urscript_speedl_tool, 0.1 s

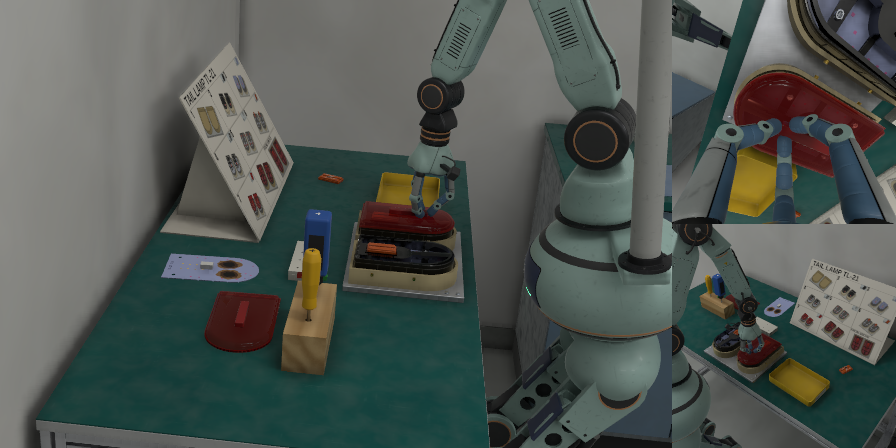R 235 783 1871, -3 100 0, -99 -3 11, 12, tips 0 -12 145, 13 8 145, -13 8 145. Base. Camera 871, 3 40 91, 100 -6 0

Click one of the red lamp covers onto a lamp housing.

speedl(in_tool([0.000, 0.002, -0.032, 0.00, 0.00, 0.00]), a=5)
rq_move(255)
set_thumb([0.000, 0.000, 0.000])
set_index([0.000, 0.000, 0.000])
set_middle([0.000, 0.000, 0.000])
set_base([0.000, 0.000, 0.00])
